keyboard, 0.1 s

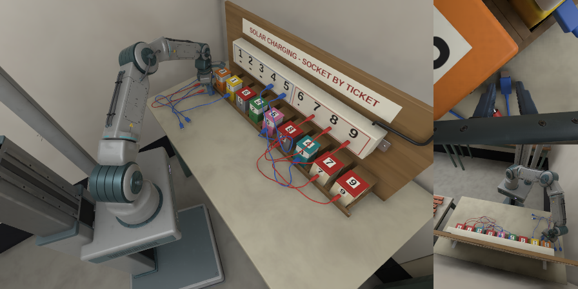R -111 764 915, 9 100 0, -5 0 -100, 31. Base. Camera 784, -8 80 59, 99 10 0

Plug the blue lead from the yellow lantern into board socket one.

> f2 x31
